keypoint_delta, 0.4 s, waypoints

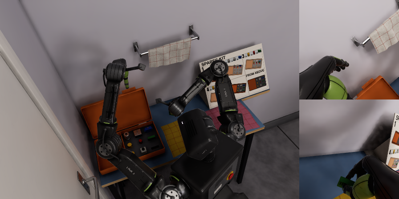R -21 1056 961, -27 94 20, 41 -8 91, 3, tips 15 34 124, 16 59 125, 7 45 63, -10 43 56, -22 42 51. L -217 681 874, -4 94 34, 13 34 -93, 96, tips 15 12 123, 21 -106 124, 4 -106 125, -13 -107 122, -28 -104 102. Base. Camera 1152, -10 69 71, 99 15 0

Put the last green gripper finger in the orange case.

R450495406495499469475500464t501509497i501492497m500500500r500500500l500500500 L500500500 B500500500
